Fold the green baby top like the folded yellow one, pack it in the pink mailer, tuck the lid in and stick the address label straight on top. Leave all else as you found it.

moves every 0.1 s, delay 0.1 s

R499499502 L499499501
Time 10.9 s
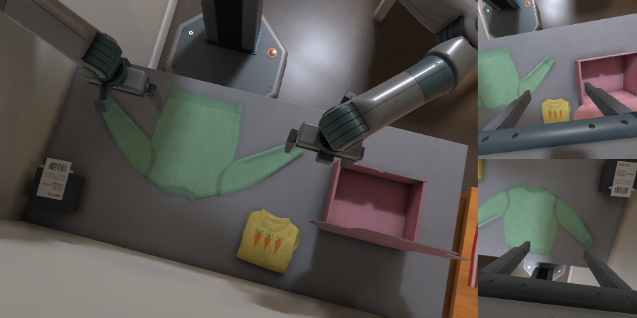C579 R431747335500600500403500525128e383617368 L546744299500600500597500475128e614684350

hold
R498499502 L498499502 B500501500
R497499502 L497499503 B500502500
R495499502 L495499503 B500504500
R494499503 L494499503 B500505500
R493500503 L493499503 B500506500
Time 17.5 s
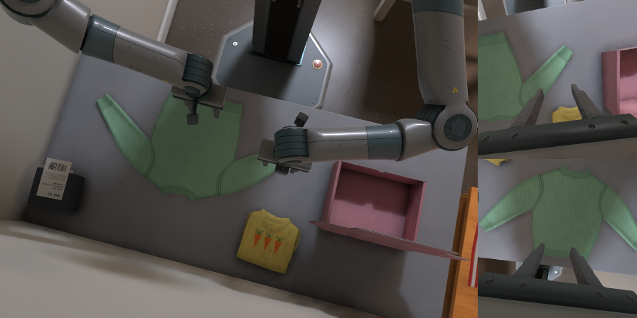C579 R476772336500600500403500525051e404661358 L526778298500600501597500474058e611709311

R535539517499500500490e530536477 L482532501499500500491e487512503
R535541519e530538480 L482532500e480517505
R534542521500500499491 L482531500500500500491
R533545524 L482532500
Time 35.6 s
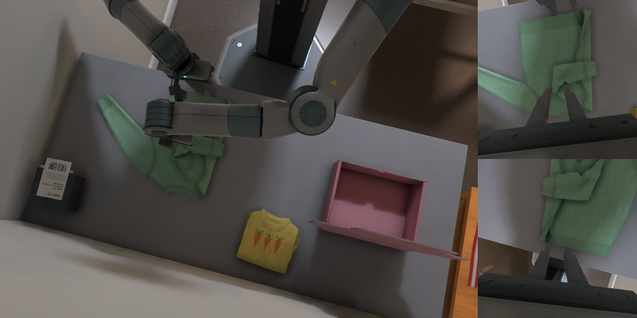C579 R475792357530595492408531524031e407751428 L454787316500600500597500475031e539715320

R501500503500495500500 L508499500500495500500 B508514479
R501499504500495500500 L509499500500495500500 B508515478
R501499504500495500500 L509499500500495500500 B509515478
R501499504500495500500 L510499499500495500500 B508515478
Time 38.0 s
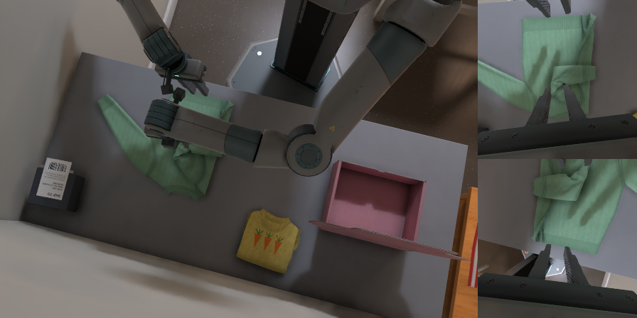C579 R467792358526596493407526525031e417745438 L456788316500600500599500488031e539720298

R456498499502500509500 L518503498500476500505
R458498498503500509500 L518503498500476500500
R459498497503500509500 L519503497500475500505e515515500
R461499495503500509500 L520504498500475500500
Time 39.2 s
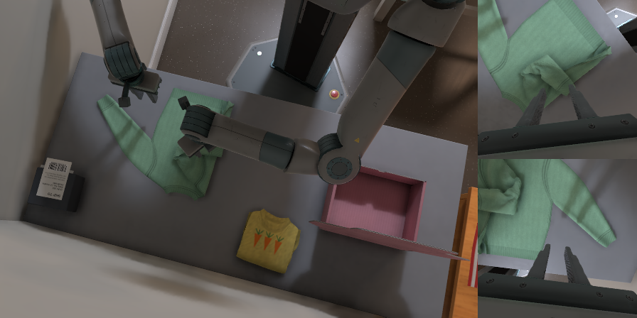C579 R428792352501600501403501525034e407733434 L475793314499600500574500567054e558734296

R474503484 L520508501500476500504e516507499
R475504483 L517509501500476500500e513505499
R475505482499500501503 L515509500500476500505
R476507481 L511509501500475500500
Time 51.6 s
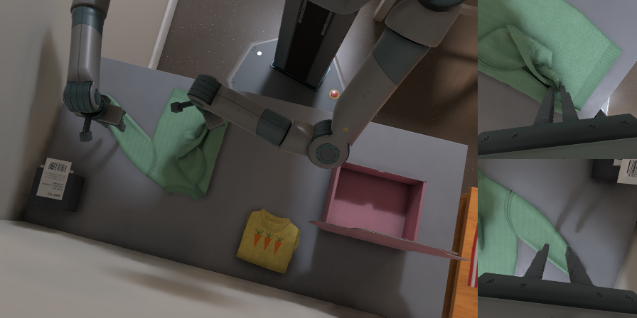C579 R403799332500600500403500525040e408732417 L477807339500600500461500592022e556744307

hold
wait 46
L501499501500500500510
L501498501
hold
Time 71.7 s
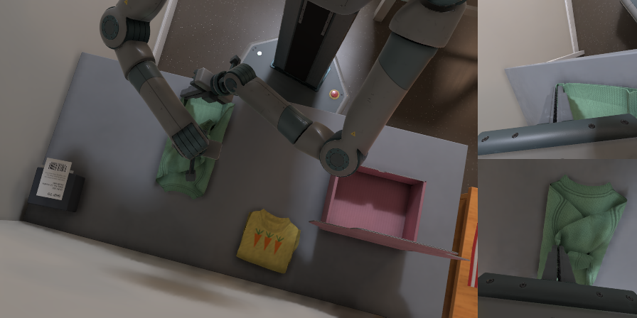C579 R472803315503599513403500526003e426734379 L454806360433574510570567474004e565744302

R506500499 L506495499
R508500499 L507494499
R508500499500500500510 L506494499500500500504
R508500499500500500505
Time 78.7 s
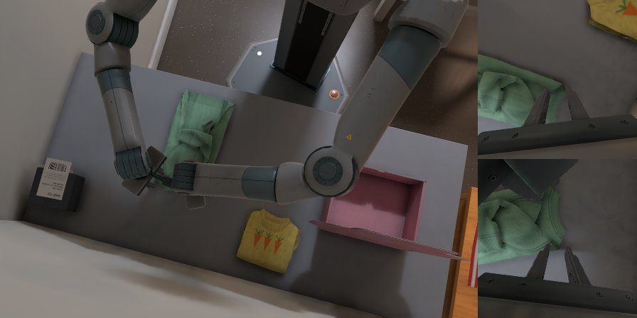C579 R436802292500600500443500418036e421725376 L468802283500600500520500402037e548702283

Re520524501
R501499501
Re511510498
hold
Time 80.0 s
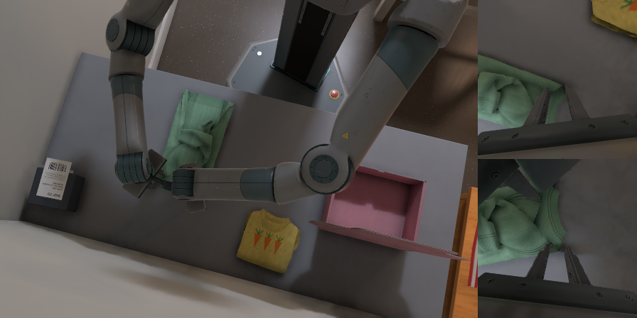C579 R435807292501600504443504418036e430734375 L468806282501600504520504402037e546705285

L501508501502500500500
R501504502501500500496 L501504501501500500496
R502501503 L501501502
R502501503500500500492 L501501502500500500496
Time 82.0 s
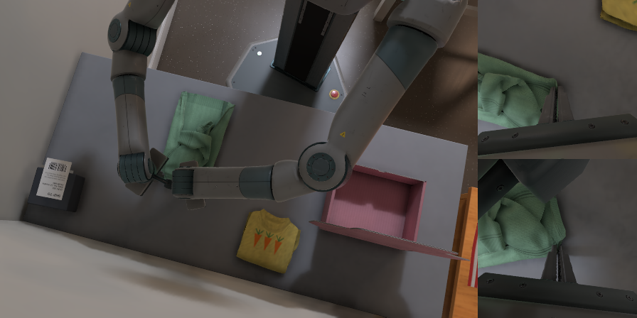C579 R437808295502600507443507418004e431735375 L468808286501600507520507402005e545707287

hold
L502501501500500500495
hold
hold
hold
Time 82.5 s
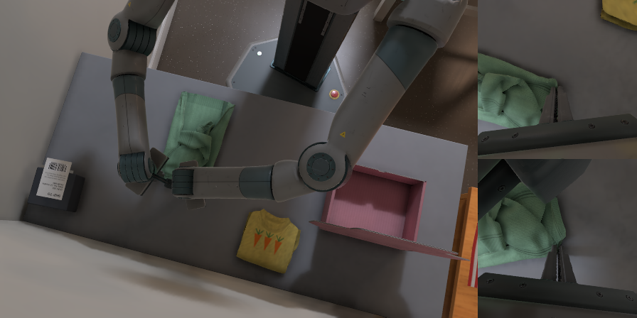C579 R437808295502600507443507418004e431735375 L468808286501600507520507402003e545707287

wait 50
R501493503 L503492502
R501485504 L503484503
R502477506 L504477505
R503474507 L504474507
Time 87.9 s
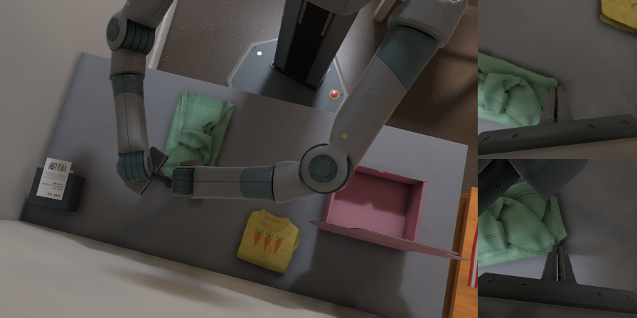C579 R437806296502600507443507418004e430735376 L468806286501600507520506402003e546706286

R504474510499500501500 L505474511499500500500
R504475512498500501500 L505475512498501500500
R505476515497499501500 L506476515497502501500
R506477518495498501500 L506477517495503501500
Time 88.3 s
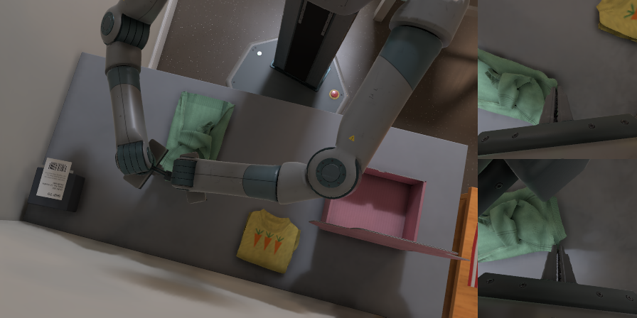C579 R438798298501600505443505418004e426734379 L469798289501600505519505402003e548700283

R507479520494498501500 L507478520494503502500
R507480522493498502500 L508480522493503501500
R507481524493498502500 L508481524493503502500
R508483525493498502500 L508483526493503501500
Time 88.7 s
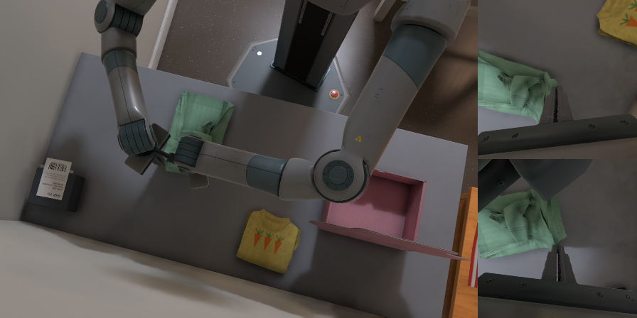C579 R440791305499600498445498417004e421735387 L471791296499600498516498401003e550695280

R508485527493498502500 L509485527493504501500
R509487528494498502500 L509487529493504501500
R509488529494498502500 L510488530493504501500
R510490530494498502500 L510490531493503501500
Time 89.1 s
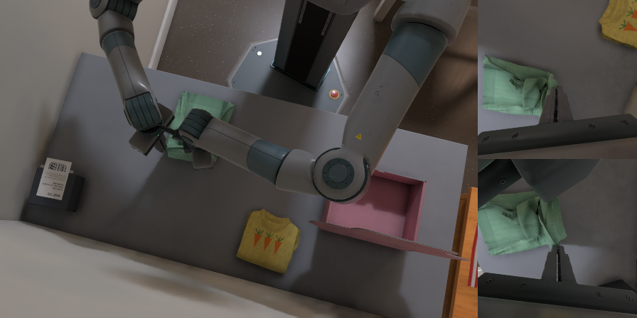C579 R442786314497599489447489416004e417737398 L474786305497599490512490401003e549690279

R510492531493498502500 L511492531493503501500
R510494532493498502500 L510494532493503501500
R510496532493498502500 L510496532493504501500
R510498532493498502500 L510498532493503501500
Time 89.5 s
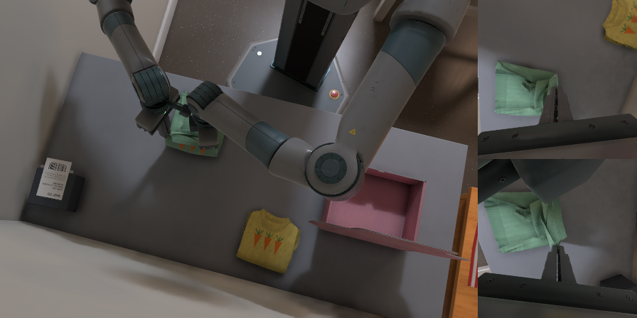C579 R445784324495598481449481416004e414738410 L477783315495598482509482402003e546688281

R510501531493498502500 L510500532492503501500
R510502531494498502500 L510502532492503501500
R510504530494498503500 L511504531492504501500
R509505528494498503500 L510505528493503501500
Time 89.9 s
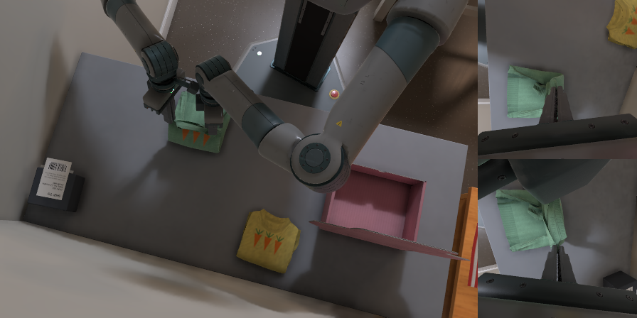C579 R448784334493596473452473417004e412739422 L480784326493596473505473404003e539689285

R507504520495498502500 L507505520495502500500
hold
hold
hold
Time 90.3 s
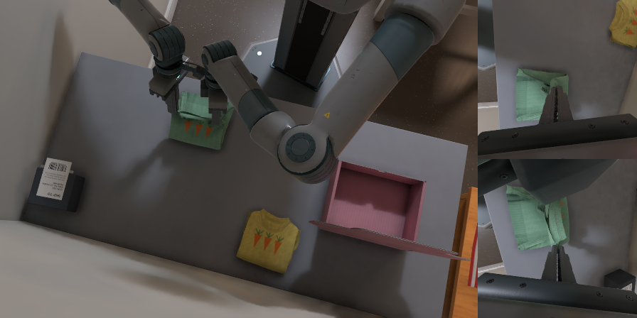C579 R450785341492594468454468417004e411739432 L481785332492594468503468405003e534691290

hold
L502499500
hold
hold
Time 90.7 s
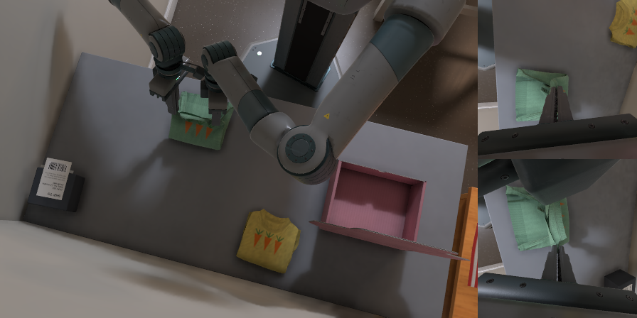C579 R450785340492594468454468417004e411739432 L481785332492594468503468405003e534691290

L502499501
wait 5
R503503509498500501500 L504503509497501501500
R506507517496499502500 L507507517495502501500
R508511524494498503500 L508511524493503501500
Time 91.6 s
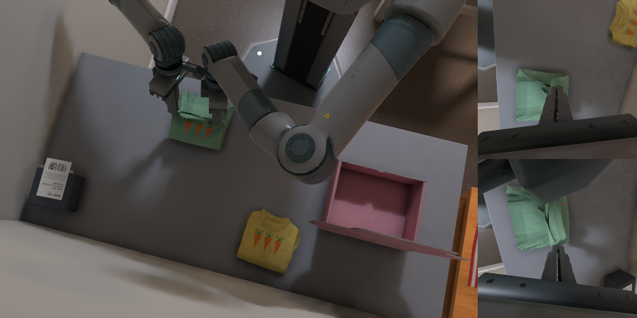C579 R450786341492594468454467417004e411739433 L482786332492594468503468405003e533692290

R508512524493498503500 L508512524492503501500
R508514522492498503500 L507514522492503500500
R507515519493498503500 L507515519492503500500
R507517517493498503500 L507517516492503500500
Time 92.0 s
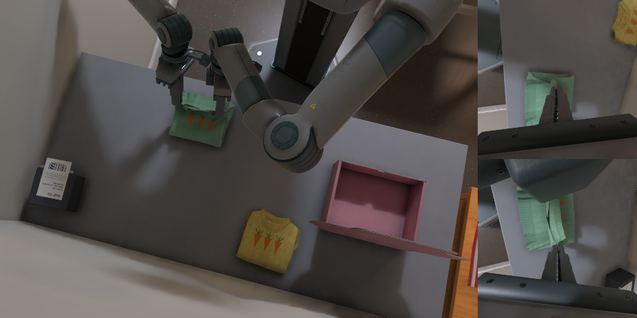C579 R452790348489591460457460419004e412739444 L484790340490591460500460408003e526696297

R505518515493498503500 L507518515492503501500
R505519513493498503500 L505518513492503501500
R504519510493498503500 L504519511493503500500e490520521
R504519507 L503520507495502500500e495520516
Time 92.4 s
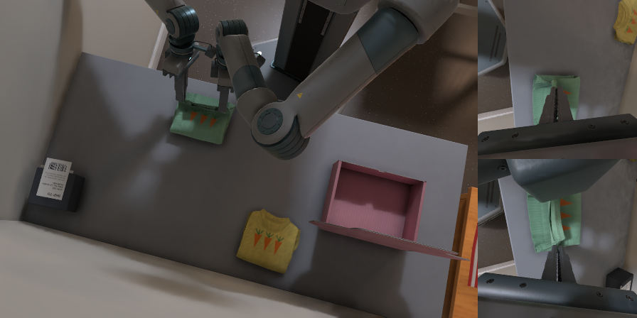C579 R453796354488587453460452422004e414739455 L486796345488587453498452412003e521702305

R503519505497499501500 L503519504497501500500e503524510
R502513502 L503513502e505518504
R501507501
L502502501
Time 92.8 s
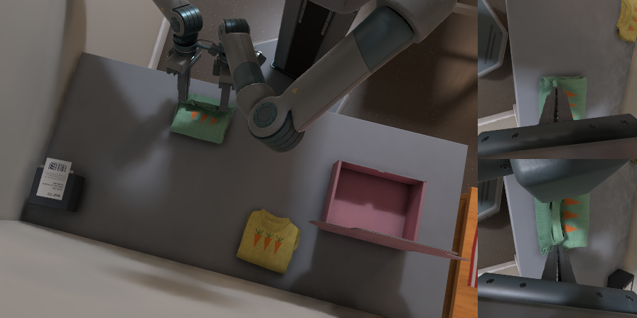C579 R454802356487585449462448423004e416740460 L486802347487585449496448415003e520709309

R501500501
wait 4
L501499499
hold
hold
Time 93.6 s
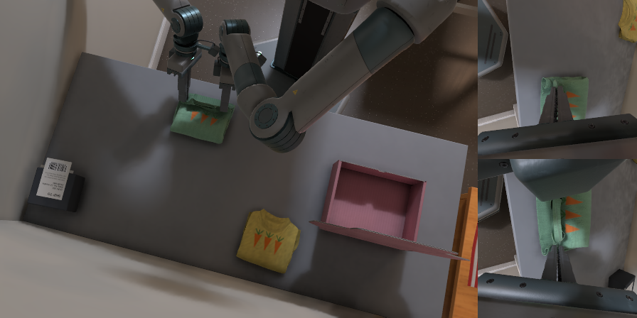C579 R454803356487585449462448423004e416740460 L486803347487585449496448415003e521710310

hold
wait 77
R502500503498501501500 L502500503497500500500
R503500506495501502500 L503501506495500501500
R503500509493500502500 L504501508493500502500
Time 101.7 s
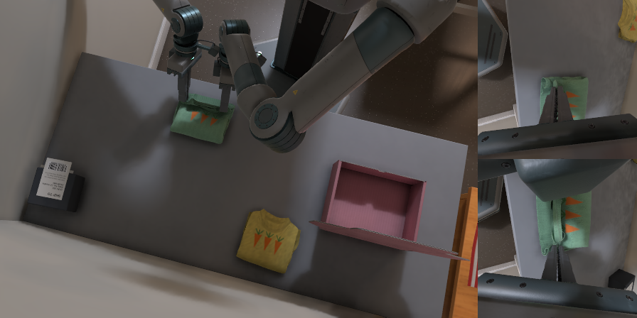C579 R454803356487585448462448424004e417740461 L486803347487585448496448415003e521710310

R503499509492500502500 L503500509493500502500
R502499507493500502500 L503499507492500502500
R503499505493500502500 L502499506493500502500
R502498503493500503500 L502498503493500502500
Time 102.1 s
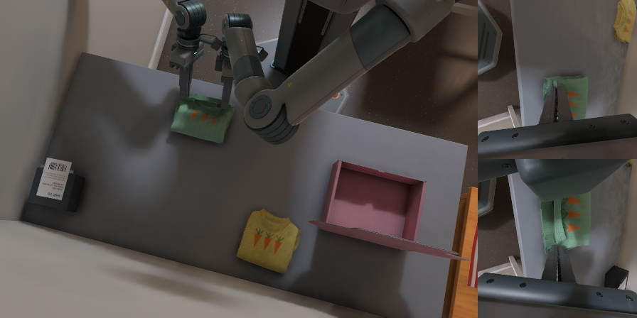C579 R455803359485580442463441428004e418739467 L487803350485580442497441419003e517713316

R502498502493500502504 L502498502493500502510
R501498501495500502500 L502498501495500501505
R501497499497500501509 L501498500497500501500
R501497498 L500497498499500500506
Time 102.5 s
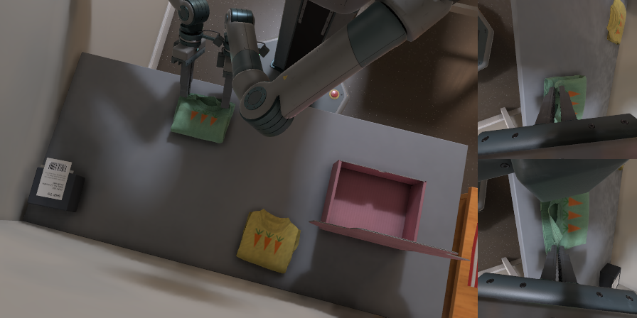C579 R455803359483575436464435433006e420739471 L487803351483575436498435424007e515715320

R501496497 L500497497e503501497
L500497497e508507495
R501498499 L501498499e513515494
R501499500500500500506 L501498500500500501506e516521494
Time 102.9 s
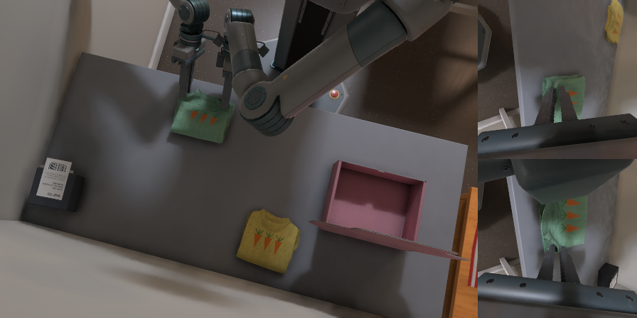C579 R455802358483574435465434434013e420739471 L487802350483574435498434425013e516715320

R501499500 Le514518495
R501498499 L501498499
R501498500 L502498500
R502498503 L502499503
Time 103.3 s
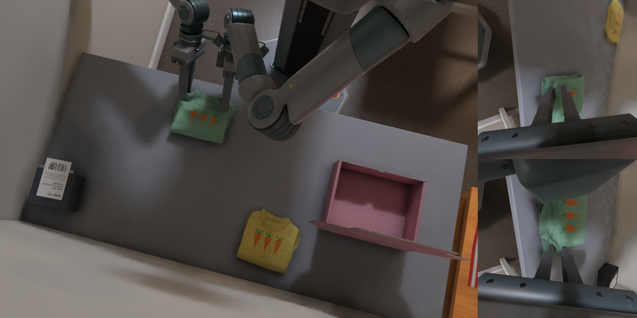C579 R455802358483574435464434434019e420739471 L487802350483574435499434425019e520721318

R503499508 L503499508
R504500513 L504500512
R505500516 L505500516
R506500518 L506501518
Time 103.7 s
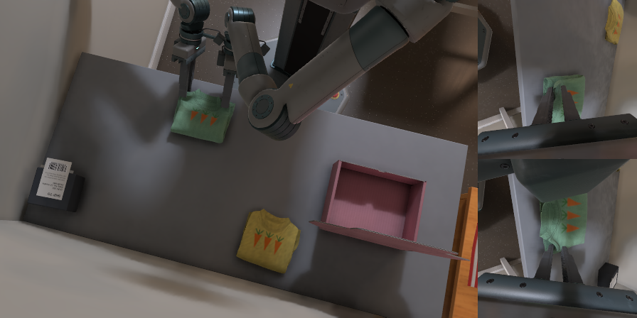C579 R455802360483574435464434434019e420738473 L487802352483574435499434425019e520721319

R506500518 L506501518
R506501517 L506500518
R505500514 L505500515e500510510
R504500511500500500504 L504500511500500500505e504512507
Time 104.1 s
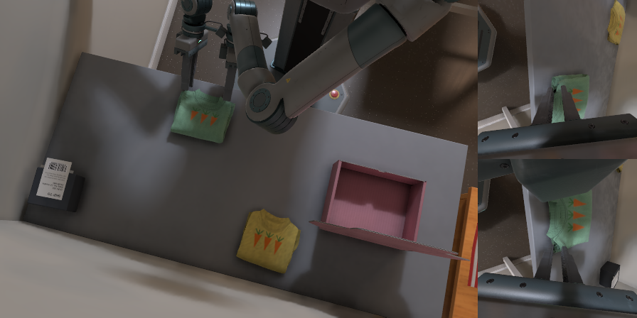C579 R457802366483574435464434434019e421736477 L489802357483574435499434425019e519724324

R503499508505500499500 L503500507505500498500e509509495
R502498505512500497504 L502498504512500497503
R502494503518500495500 L502495503518500495500
R502490501521500494504 L502490501521500495504
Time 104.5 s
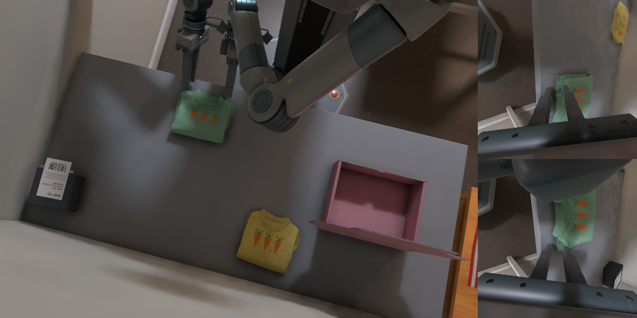C579 R458802369484577439464438431027e420735477 L490803361484578439498438422027e521726323

R502485500522500494500 L501485500522500494500
R501481499522500494504 L501480499522500494504
R501477497522500494500 L500476497522500495500e525484461
R500474496522500494500 L500474495521500495500e528485462
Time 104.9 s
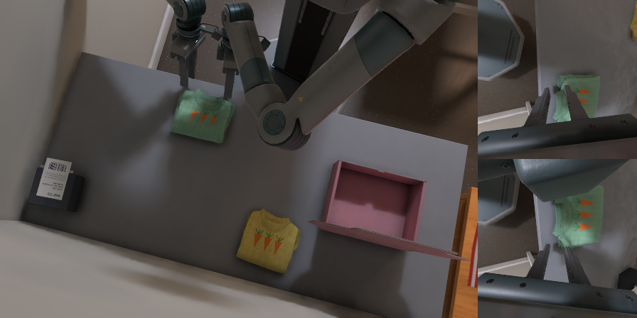C579 R458799369489591459460459418035e415736464 L490799361490591460494459409035e527721310

R501478496518499496500 L500479495517500496500
R501486497 L500487497
hold
hold
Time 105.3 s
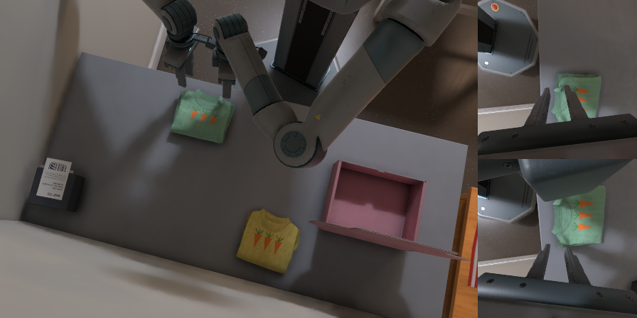C579 R458792367495598479459479411035e411737449 L489792359495598479492479403035e535717300

hold
hold
hold
hold
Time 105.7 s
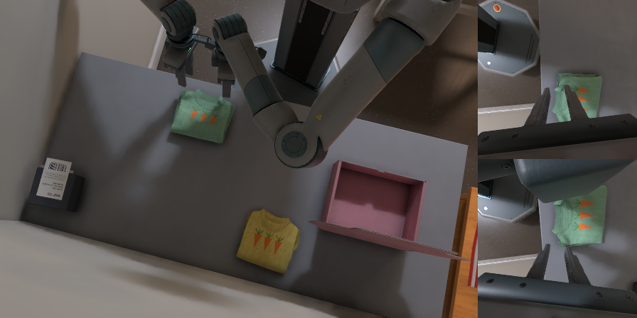C579 R457791368495598480459480411035e411737448 L489791359495598480492479402035e535717300

R502499499
hold
hold
R501499500
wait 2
R496499481503500499500 L496500480503500499500
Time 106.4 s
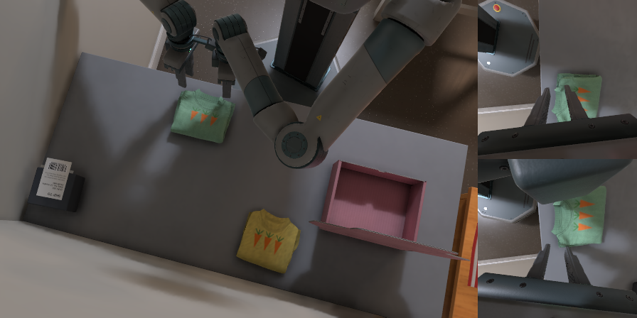C579 R458791367495598480459480411035e411737448 L489791359495598480492479402035e535717300

R491500462506500498503 L492500461506501499503
R487500446509499498500 L488500445509501498500
R486501444510499498500 L488501443510501498503e536485467
R488500449510498498500 L489501448510501498500
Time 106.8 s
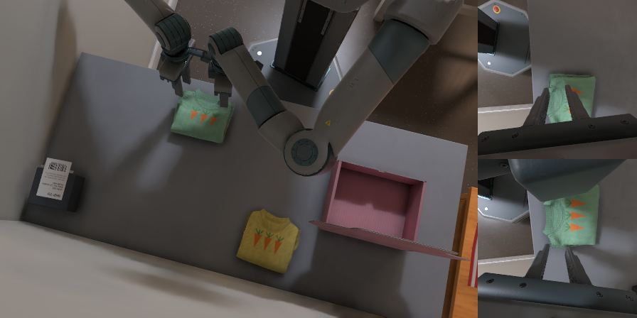C579 R455792358496599485459485410038e412739437 L487792350496599485491485402038e541713293

R489501456509499497500 L490501455510501498500
R491501463509499498500e502494450 L491502462510501498500
R492502467509499498504e499488452 L492502467510501498503
R493503472510499498500e499487456 L494503472510501498500
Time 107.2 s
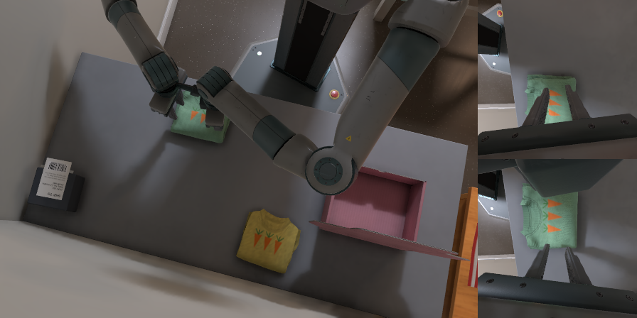C579 R451793342500600497460497408038e413739418 L483792333499600497490497401039e550710285

R494504476509499498500e499485461 L496504477509501498500
R496506481509499498500e500485466 L497507483509501498500
R497508485507499498500e502489471 L498509487508501498500
R498511489507500498500e505495477 L499512491507500498500
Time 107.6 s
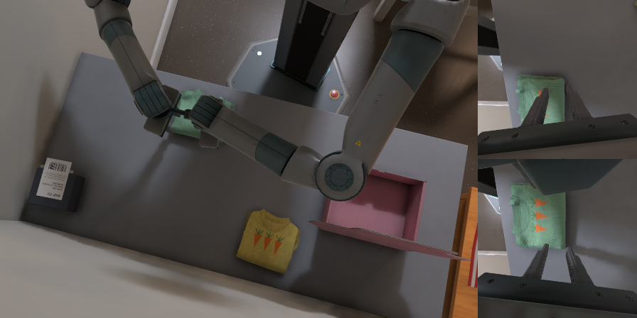C579 R448794333502600509461509408042e413735405 L481794325502600508489509401042e554709283

R499514493506500498500 L500515494506500499500
R500515496505500499500 L500515497504500499500
R500515499 L501515499
R501514500 L501514500
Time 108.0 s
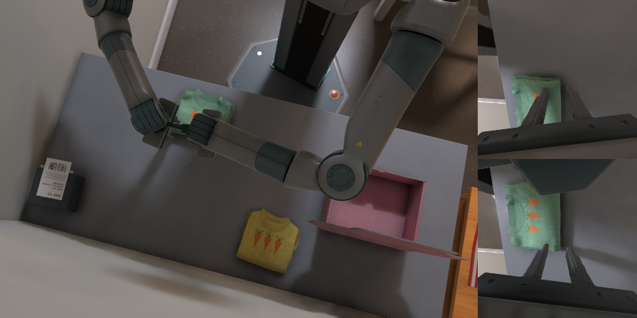C579 R447799330505599517462517409042e414734398 L480799322504599516489517402042e556712284

R501514501 L501514501
R501514501 L501514501
R501513501 L501513500
R501509501 L501509500
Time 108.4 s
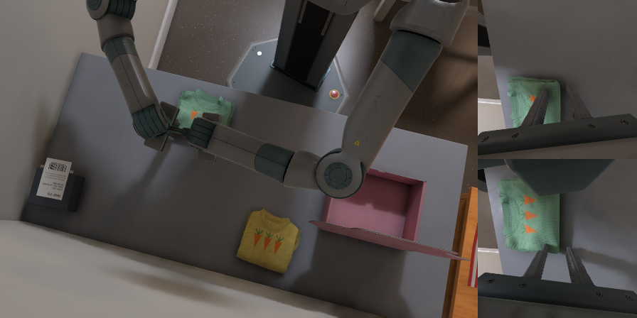C579 R447804330505598517462518409042e416735398 L480804322505598517489517402042e555715285

R501504500
hold
hold
hold
hold
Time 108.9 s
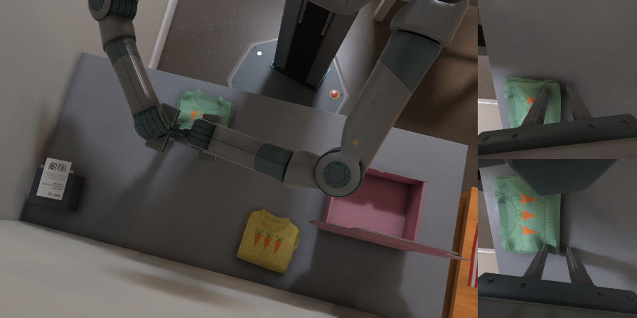C579 R447807330505598517462518409042e417736398 L480806322505599517489517402042e555716286

hold
R500499501
hold
hold
R501499501
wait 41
R502500500 L502502501
R502501500 L502504500
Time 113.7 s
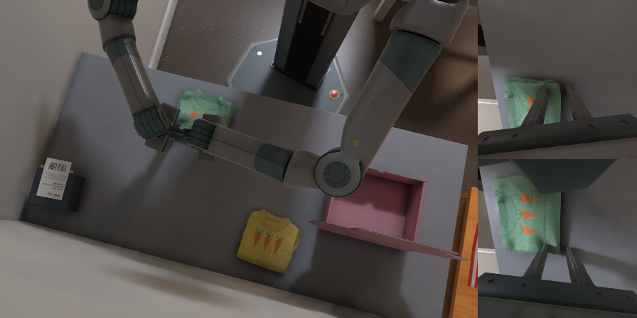C579 R447807330505598517462518409042e416736399 L480806322505599517489517402042e555716286

R503503500 L502505500
R503503501 L501505500
R503502502 L501504502500500500500
R502501502500500500495 L502504502500500500495
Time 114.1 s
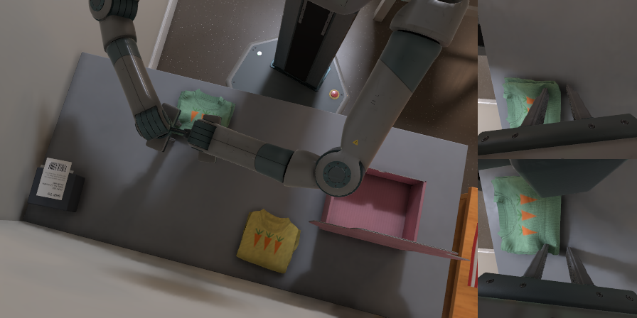C579 R448807330504598517462518409042e417736398 L480807322504598517489517402042e555717286

R502500502 L502503503
R502500503500500500491 L502503503500500500494
L502503503
R502500503499500500486 L502503502499499500495
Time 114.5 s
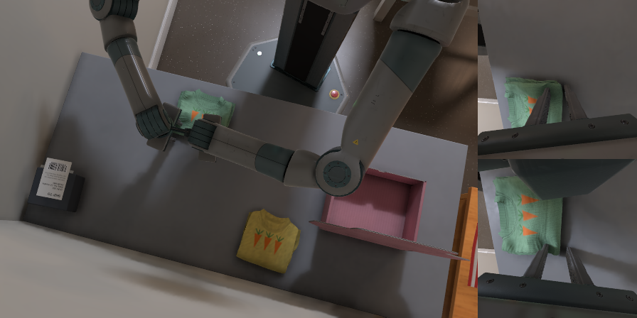C579 R448808331505598517462518409040e417737399 L480807323504598518488518402033e555717286

R502499502 L502503503
R502499502500500500495 L502503502499500500495
R502499502500500500500
R502500502500500500496 L502504502499500500495
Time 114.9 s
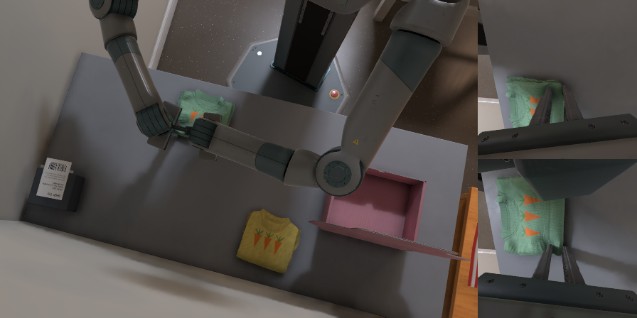C579 R449807331505598517462518409023e417737400 L480807323504598518488518402024e555717286

R502500503
R501500503500500500495 L502504503499499499493
R501500503
R501500503500500500495 L503504503499500499494
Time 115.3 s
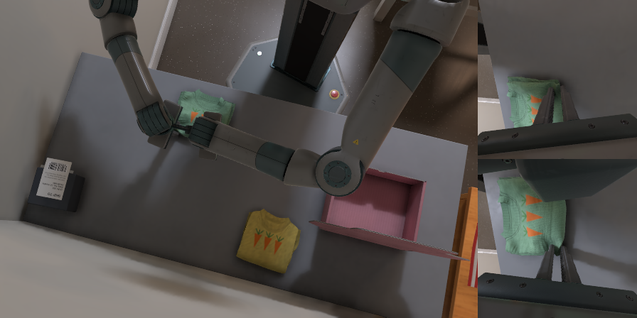C579 R449807332505598517462517409015e416737400 L480807324504598517489518402016e555717286

R502500503 L503504503
R502500503500500501496 L503504503499500500495
R502500503 L503504504
hold
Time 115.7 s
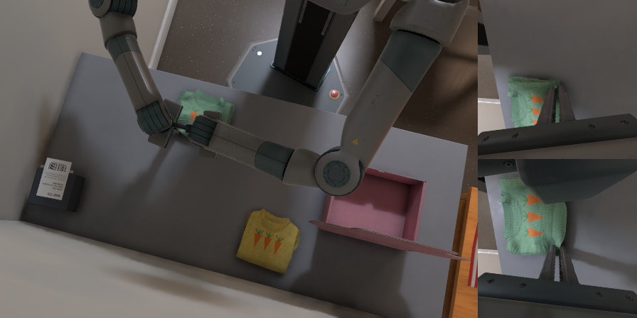C579 R449807333505598517462517409009e416737401 L480806324504598517489517402008e555717286

R501501503500500500500
R501501502500500500497
hold
hold
